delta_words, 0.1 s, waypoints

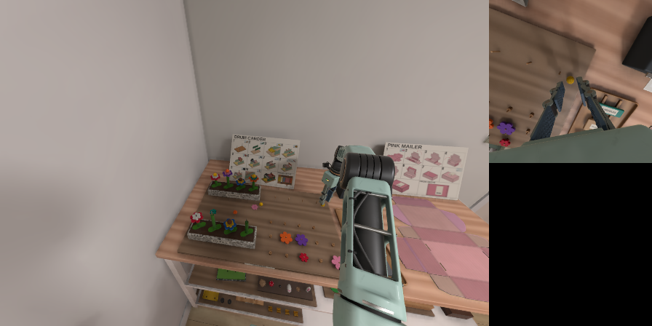R 426 653 590, 0 100 0, 90 0 44, 32. Base. Camera 719, 0 58 82, 100 0 0

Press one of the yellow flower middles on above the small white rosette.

R down 2 away 2 B500500500
